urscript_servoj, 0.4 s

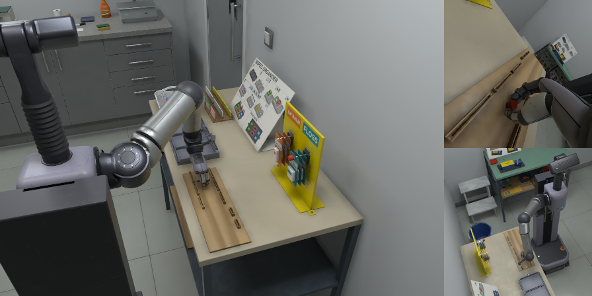R joints 121 44 0 87 135 70 -3, 341 -401 853, 0 0 -100, -100 -5 0, 20, tips 13 23 104, 20 56 105, 6 55 105, -9 34 55. Torso joints 808. Base. Camera -706 -210 1744, 80 -20 -57, -26 -97 -1
servoj([2.1199, 0.7628, 0.0015, 1.5220, 2.3571, 1.2254, -0.0588])
rq_move(192)
set_thumb([0.013, 0.023, 0.104])
set_index([0.020, 0.056, 0.105])
set_middle([0.006, 0.055, 0.105])
set_ring([-0.009, 0.034, 0.055])
set_torso([0.808])
set_base([0.000, 0.000, 0.0000])

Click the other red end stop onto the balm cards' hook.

servoj([2.1145, 0.7630, 0.0047, 1.5186, 2.3584, 1.2265, -0.0601])
rq_move(255)
set_thumb([0.013, 0.029, 0.104])
set_index([0.020, 0.048, 0.105])
set_middle([0.005, 0.046, 0.105])
set_base([0.000, 0.000, 0.0003])
